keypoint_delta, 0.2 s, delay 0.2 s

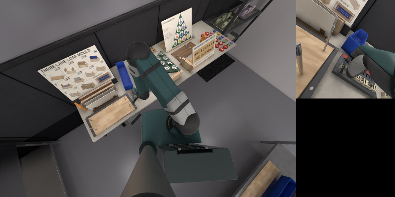R -126 852 369, -13 99 -6, -51 -2 86, 3, tips 16 33 123, 16 60 124, 7 44 63. Base. Head -3 68. Camera 893, 0 93 37, 100 0 0

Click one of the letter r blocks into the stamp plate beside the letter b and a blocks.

R500504500497499504502500496t503528488i505472486m500500500
